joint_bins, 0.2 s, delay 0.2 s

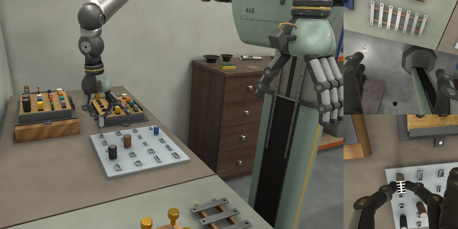R joints 92 37 -114 82 -69 7 -36, 567 -266 73, -5 1 -100, -99 15 6, 9, tips 0 -14 144, 23 91 139, 0 13 146, -23 91 138. L joints 141 59 -134 132 -76 19 -115, 399 313 272, 0 1 -100, 0 -100 -1, 126, tips 0 76 145, 23 -74 147, 0 -74 147, -23 -74 147. Torso joints 792. Base. Camera 860 598 433, -52 -77 -37, -84 55 3

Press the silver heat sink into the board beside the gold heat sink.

135 148 123 136 126 128 116 0 128 128 128 128 128 128 128 128 128 128 125 129 128 128 128 128 128 128 128 255 128 128 128 128 128 128 128 128 128 128 128 128 128 128 128 128
